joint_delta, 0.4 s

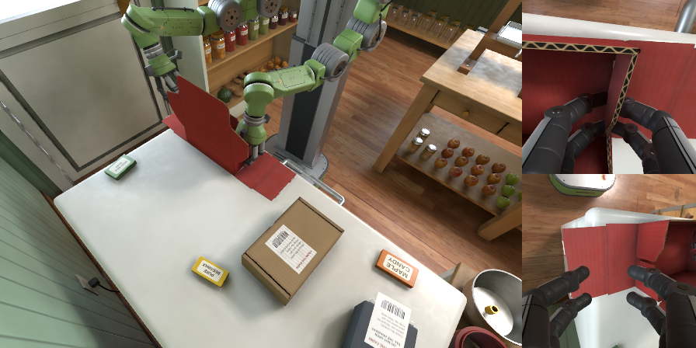R joints 17 1 74 29 81 -140 -43, 542 -224 978, 2 45 -89, 3 89 45, 44, tips 19 -30 147, 18 30 146, -18 30 146, -18 -30 146. L joints -12 -10 70 43 34 -112 -42, 559 108 913, 20 0 -98, 1 100 0, 0, tips 18 5 145, 18 -7 146, -18 -5 143, -18 7 144. Torso joints 757. Base. Camera 1011 468 1623, -49 -32 -81, -61 79 5

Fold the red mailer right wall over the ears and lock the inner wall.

R626659262421564554309501t500500500i500500500m500500500r500500500 L499510484488499508496500t501469478i500544464m500540468r500456467 B500500500
